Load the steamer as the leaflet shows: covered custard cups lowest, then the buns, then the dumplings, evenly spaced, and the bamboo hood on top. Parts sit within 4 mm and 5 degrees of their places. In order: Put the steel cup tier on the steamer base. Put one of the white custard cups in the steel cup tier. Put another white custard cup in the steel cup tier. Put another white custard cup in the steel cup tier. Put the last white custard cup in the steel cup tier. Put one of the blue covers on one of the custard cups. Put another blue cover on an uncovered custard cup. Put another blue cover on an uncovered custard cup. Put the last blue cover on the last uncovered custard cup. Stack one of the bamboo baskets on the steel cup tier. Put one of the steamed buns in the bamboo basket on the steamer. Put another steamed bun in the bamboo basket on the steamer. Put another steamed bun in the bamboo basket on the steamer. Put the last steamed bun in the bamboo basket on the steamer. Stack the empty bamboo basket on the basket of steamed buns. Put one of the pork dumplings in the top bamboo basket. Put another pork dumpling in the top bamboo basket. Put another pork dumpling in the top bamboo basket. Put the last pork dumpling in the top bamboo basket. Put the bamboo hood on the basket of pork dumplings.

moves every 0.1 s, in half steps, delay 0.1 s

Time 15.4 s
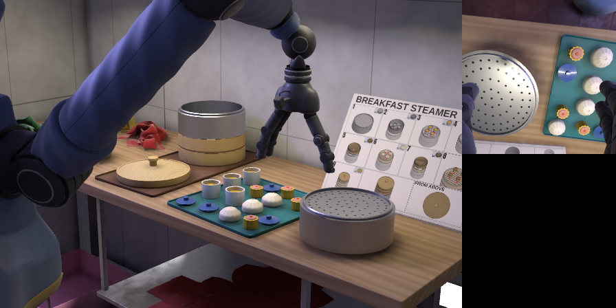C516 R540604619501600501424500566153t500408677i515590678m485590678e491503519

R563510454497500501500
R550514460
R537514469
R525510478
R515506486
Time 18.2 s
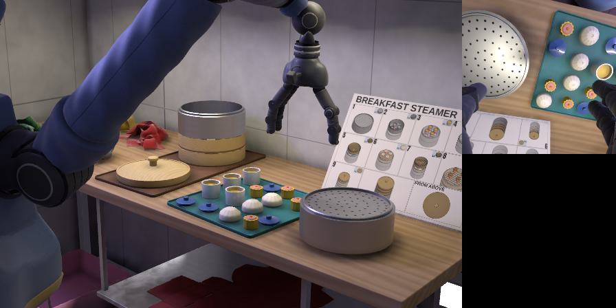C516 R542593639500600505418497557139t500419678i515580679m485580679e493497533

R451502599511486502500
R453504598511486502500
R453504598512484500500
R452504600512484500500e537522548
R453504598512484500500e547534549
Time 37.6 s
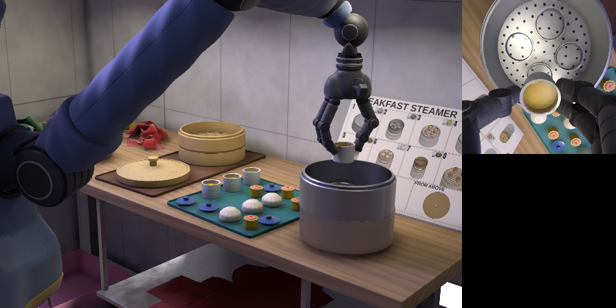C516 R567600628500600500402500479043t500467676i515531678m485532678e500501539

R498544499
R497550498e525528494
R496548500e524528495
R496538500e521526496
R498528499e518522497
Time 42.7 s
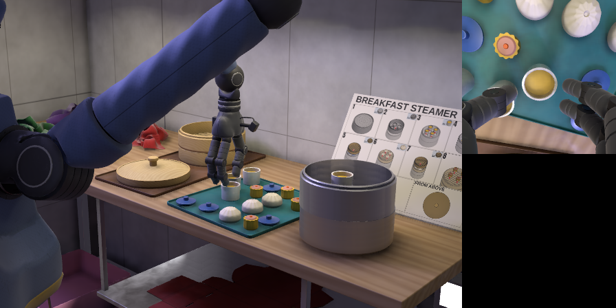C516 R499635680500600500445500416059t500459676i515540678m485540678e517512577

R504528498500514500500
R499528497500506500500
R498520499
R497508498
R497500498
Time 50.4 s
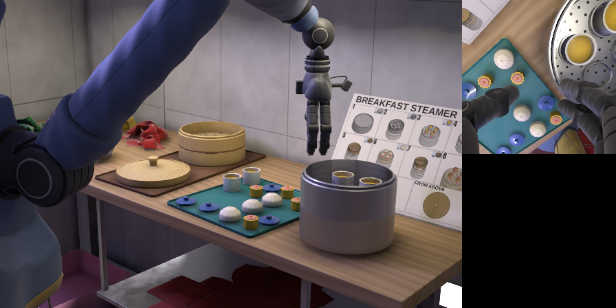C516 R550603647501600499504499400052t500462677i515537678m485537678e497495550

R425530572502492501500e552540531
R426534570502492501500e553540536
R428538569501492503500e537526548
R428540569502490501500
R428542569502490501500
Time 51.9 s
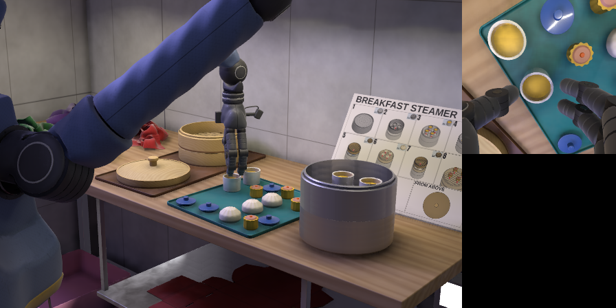C516 R501633696500600499521499402052t500462677i515537678m485537678e514510593

hold
hold
R500504500t500496500i500503500m500503500
R499512502
R499524502i500503500
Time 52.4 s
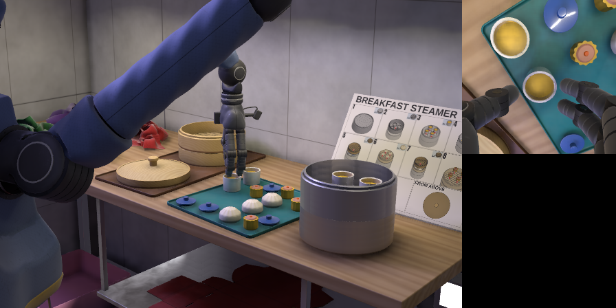C516 R500634697500600500521500402053t500462677i515537678m485537678e515510594

R498532499
R498528496
R497518498
hold
hold
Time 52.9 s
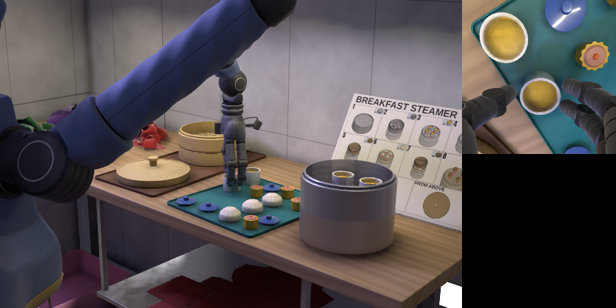C516 R501641697500600499521500402059t500458677i515540678m485540678e516513596

hold
R498498499t500505500i500495500m500495500
hold
Rt500505500i500495500
Rt500505500i500495500m500495500
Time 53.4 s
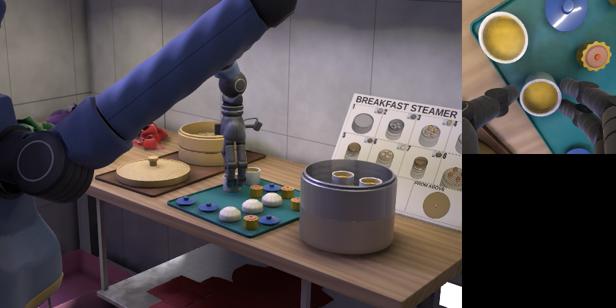C516 R501642697500600500521500402051t500462677i515536678m485536678e517513596

Rt500505500i500495500m500495500
Rt500505500i500495500m500495500
Rt500502499i500498499m500499499
Rt500507498i500495499m500495499
Rt500512497i500491498m500492498
Rt500514497i500490498m500490498
R498488499m500490498
R499476497t500513496i500489497m500489497
R504460489
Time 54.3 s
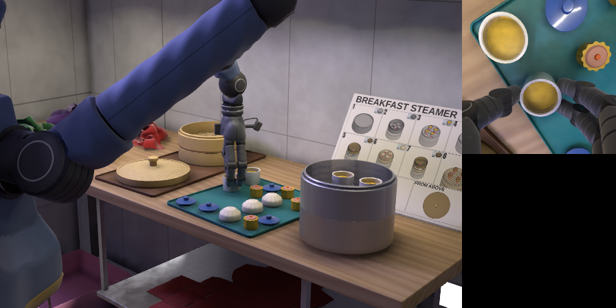C516 R501642697500600500521500402044t500467677i515532678m485533678e516513596

R513442475
R523430458
R535430442e504496423
R542436430
R548442424
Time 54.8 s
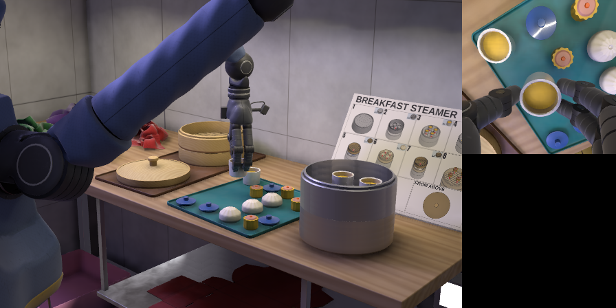C516 R505629690500600500521500402043t500467676i515532678m485533678e515510582

R547446421
R548448419498500499500
R548450419
R547452421e466474433
R548452424e433440444
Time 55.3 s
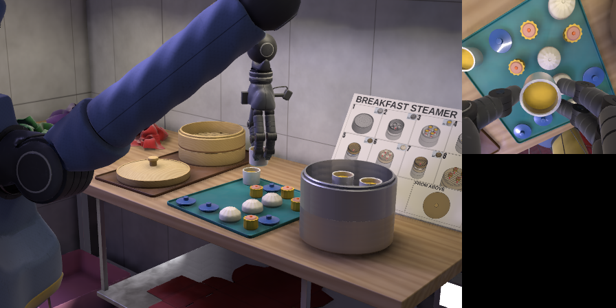C516 R520613667499600501521501402043t500467676i515532678m485533678e514511557

R548450419e436448443
R550452416e447464445
R553460415e443462452
R553464415e452472455
R554468413e468490455
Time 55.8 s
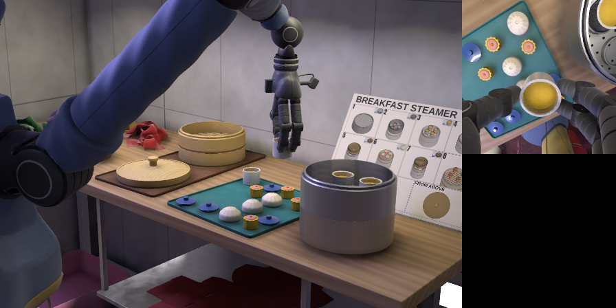C516 R534602645499600501521501402043t500467676i515532678m485533678e498499540

R554478413e479500457
R554490413e484506460
R550496420e489506468
R542500434e493506477
R531500451e498506485
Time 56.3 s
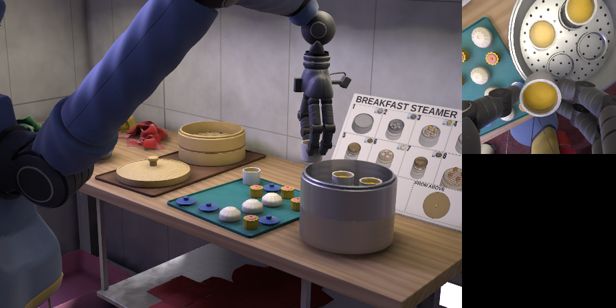C516 R549598622499600501521501402043t500467676i515532678m485533678e491499527

R520502466498500499500e501504491
R512500479
hold
hold
hold
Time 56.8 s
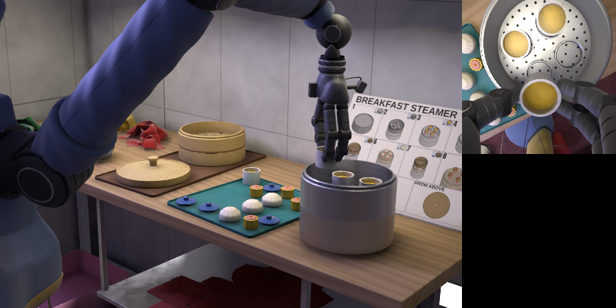C516 R555599614499600500521500402043t500467676i515532678m485533678e490500524

R497502501
R497512501500502500500
R498526499500504500500
R498536499
R498546499501502498500
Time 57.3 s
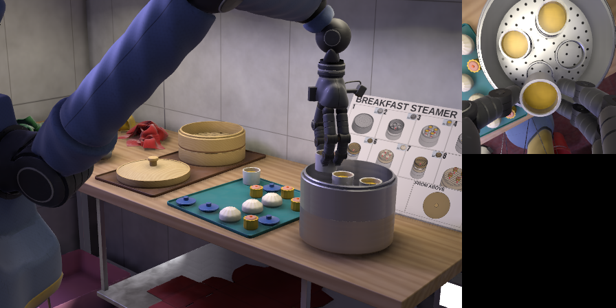C516 R555602614499600500520500402043t500467676i515532678m485533678e492501524

R496552500
R496548500
R497538498
R497526498500500500500
R498516499
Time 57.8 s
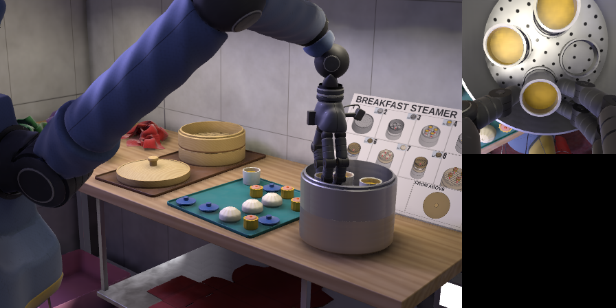C516 R555614614500600500519500402043t500467676i515532678m485533678e498508521

hold
R496498500
hold
hold
Rt500510498i500492499m500492499
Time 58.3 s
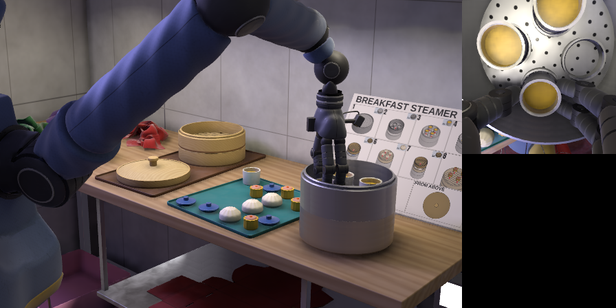C516 R555618614500600500519500402043t500467676i515532678m485533678e499509521

R498494499t500503499i500497499m500497499
Rt500499500i500501500m500501500
R498492499t500498500i500502500m500502500
R497482501t500497500i500503500m500503500
R495466504500504500500i500503500m500503500
R492444516503510499500
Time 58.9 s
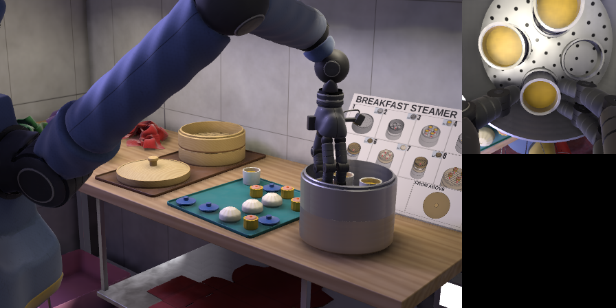C516 R555617614500600500519500402048t500464677i515534678m485535678e498509521

R489430533503514499500m500501500
R479434559502520501500t500499500i500501500
R469448584500526500500
R463474597500530500500
R459496599500532500500
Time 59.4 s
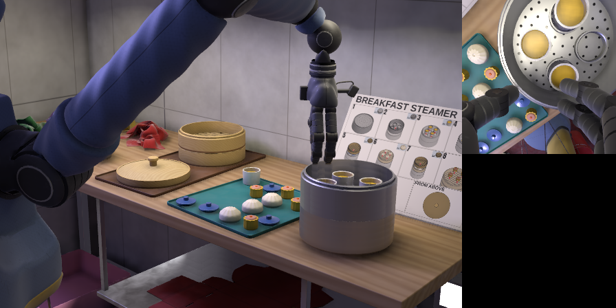C516 R551601627500600501503501400052t500462676i515537678m485537678e496502530

R456516597499534502500
R454528596502536501500
R455536594502538501500
R457538591502538501500
R457540591502538501500
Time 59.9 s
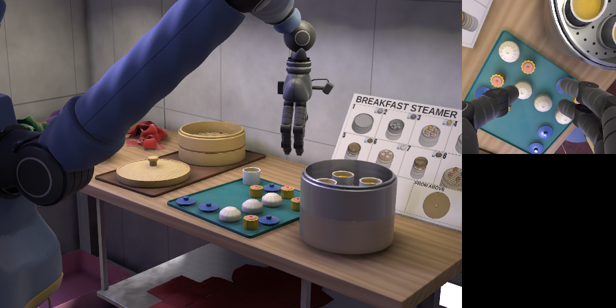C516 R541605652500600500474500404053t500462676i515537678m485537678e505502550

R457542591503538499500
R457544591503538499500
R457544591502538501500
R457544591502536501500
R456542590503534499500
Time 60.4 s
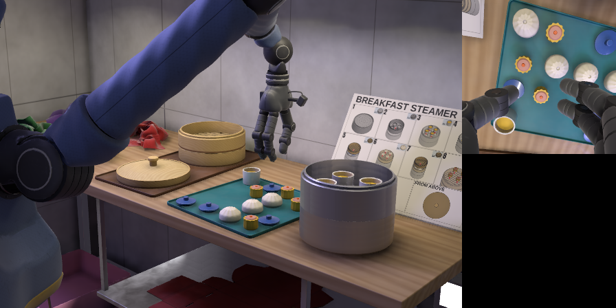C516 R529618680500600499438499421053t500462676i515537678m485537678e511505573

R456542590503530499500
R459540588503526499500
R463536578503522499500e525544575
R469530563502516501500e530550560
R481522544502510501500e517534542
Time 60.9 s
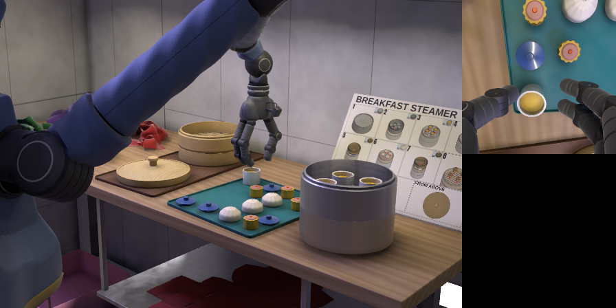C516 R518630704500600499419500441053t500462676i515537678m485537678e514510598

R485512529503506499500
R489502514
hold
hold
hold
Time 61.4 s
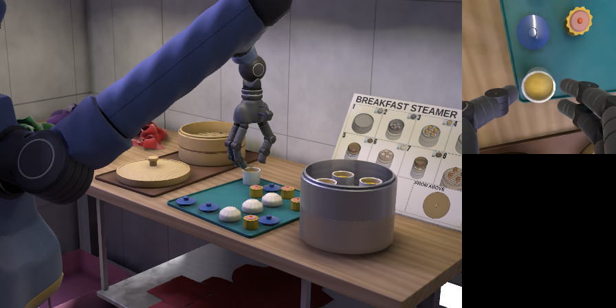C516 R515633711500600500416500445053t500462676i515537678m485537678e515514605

R501504498t500497500i500503500m500503500
R501512498
R500524500i500503500
R498532499
R498528499
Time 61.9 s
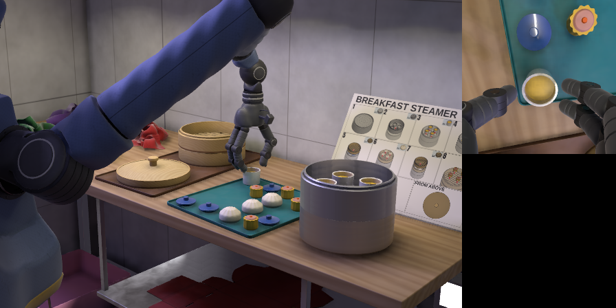C516 R515637711500600500416500445058t500459676i515539678m485539678e516515606

R498518499
R497506498
hold
hold
hold
